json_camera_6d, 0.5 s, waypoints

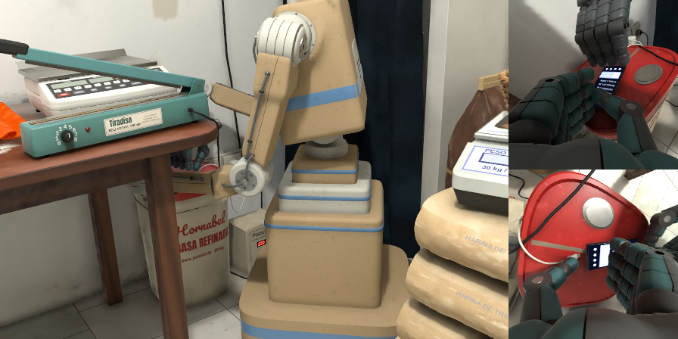R -233 -24 2005, -18 98 3, -56 -8 -82, 58, tips 0 -43 180, 43 40 183, 14 40 183, -14 40 183, -43 40 183. L -310 22 1882, 0 -4 100, 94 35 1, 0, tips 0 10 180, 43 -8 184, 14 -8 184, -14 -8 184, -43 -8 184. Camera 1120, -5 -94 -33
{"right": {"position": [-0.233, -0.024, 2.005], "rotation": [0.807, 0.163, -0.567, -0.562, -0.082, -0.823], "gripper": 0.058, "thumb": [0.000, -0.043, 0.180], "index": [0.043, 0.040, 0.183], "middle": [0.014, 0.040, 0.183], "ring": [-0.014, 0.040, 0.183], "little": [-0.043, 0.040, 0.183]}, "left": {"position": [-0.310, 0.022, 1.882], "rotation": [0.349, -0.937, -0.036, 0.937, 0.348, 0.013], "gripper": 0.000, "thumb": [0.000, 0.010, 0.180], "index": [0.043, -0.008, 0.184], "middle": [0.014, -0.008, 0.184], "ring": [-0.014, -0.008, 0.184], "little": [-0.043, -0.008, 0.184]}}

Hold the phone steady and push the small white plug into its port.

{"right": {"position": [-0.227, -0.026, 2.010], "rotation": [0.807, 0.163, -0.568, -0.561, -0.087, -0.823], "gripper": 0.059, "thumb": [0.000, -0.044, 0.181], "index": [0.043, 0.040, 0.183], "middle": [0.014, 0.040, 0.183], "ring": [-0.014, 0.040, 0.183], "little": [-0.043, 0.040, 0.183]}, "left": {"position": [-0.310, 0.022, 1.882], "rotation": [0.348, -0.937, -0.037, 0.937, 0.348, 0.013], "gripper": 0.000, "thumb": [0.000, 0.009, 0.179], "index": [0.043, -0.007, 0.183], "middle": [0.014, -0.007, 0.183], "ring": [-0.014, -0.007, 0.183], "little": [-0.043, -0.007, 0.183]}}
